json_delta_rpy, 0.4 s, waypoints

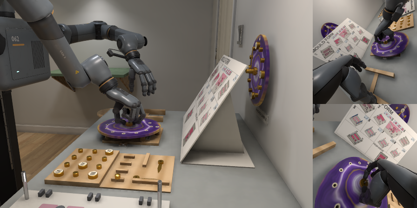R 531 -80 29, 1 0 -100, 100 -2 1, 10, tips 16 27 108, 25 62 109, 6 45 63, -14 43 56. L 506 156 102, 0 0 -100, -80 60 0, 82, tips 17 3 124, 28 -96 124, 6 -96 125, -17 -96 121. Base. Camera 765 -876 313, -17 95 -25, 98 18 0

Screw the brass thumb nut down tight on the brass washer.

{"right": {"position": {"x": -5.4, "y": 2.6, "z": -1.4}, "rotation": {"roll": -0.2, "pitch": -0.3, "yaw": -52.6}, "grip": 0.00, "thumb": {"thumb_x": 3.6, "thumb_y": 8.1, "thumb_z": -3.1}, "index": {"index_x": -0.4, "index_y": -4.4, "index_z": -2.2}, "middle": {"middle_x": 0.0, "middle_y": 0.0, "middle_z": -0.1}, "ring": {"ring_x": 0.1, "ring_y": 0.4, "ring_z": -0.4}}, "left": {"position": {"x": 1.4, "y": 0.6, "z": -0.9}, "rotation": {"roll": 0.0, "pitch": 0.1, "yaw": 0.0}, "thumb": {"thumb_x": -0.1, "thumb_y": -0.8, "thumb_z": 0.2}, "index": {"index_x": -0.1, "index_y": -0.2, "index_z": 0.0}, "middle": {"middle_x": 0.0, "middle_y": -0.2, "middle_z": 0.0}, "ring": {"ring_x": -0.1, "ring_y": 0.2, "ring_z": 0.0}}, "base": {"forward": 0.1, "left": 0.0, "turn_left": 0.0}}
